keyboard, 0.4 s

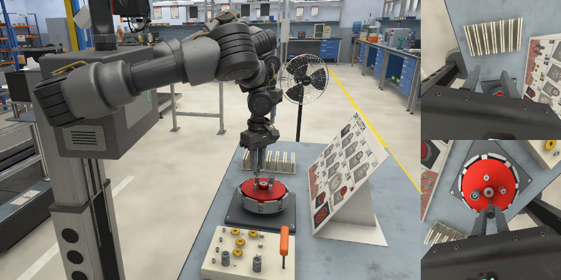R 139 429 882, 0 100 0, -81 0 -58, 20. L 203 353 1128, 0 100 0, 83 0 -56, 46. Base. Camera 575, -1 36 93, 100 2 0

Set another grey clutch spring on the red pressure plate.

R> f4 s1 x20
